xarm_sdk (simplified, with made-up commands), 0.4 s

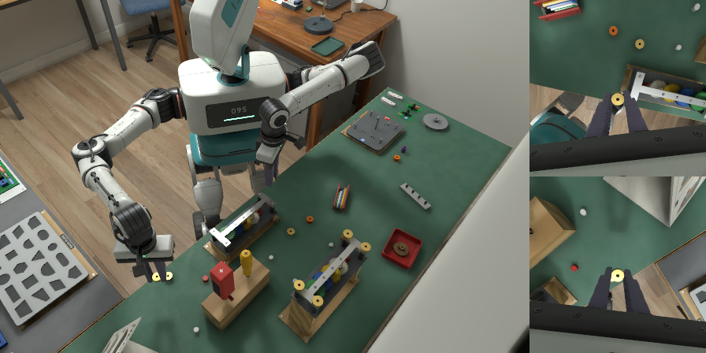R 570 -310 101, 0 -1 -100, -19 -98 1, 23. L 347 56 142, 0 0 -100, 81 -58 0, 23. Base. Camera 1070 -160 1029, -63 17 -76, 24 97 2
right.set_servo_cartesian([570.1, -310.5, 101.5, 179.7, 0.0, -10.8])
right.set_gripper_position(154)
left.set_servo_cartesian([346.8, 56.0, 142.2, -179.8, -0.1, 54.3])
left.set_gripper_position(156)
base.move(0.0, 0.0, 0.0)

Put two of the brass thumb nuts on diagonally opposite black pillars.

right.set_servo_cartesian([543.5, -222.9, 128.6, 180.1, 0.1, 6.6])
right.set_gripper_position(7)
left.set_servo_cartesian([359.7, 19.6, 135.6, -180.3, -0.1, 79.2])
left.set_gripper_position(0)
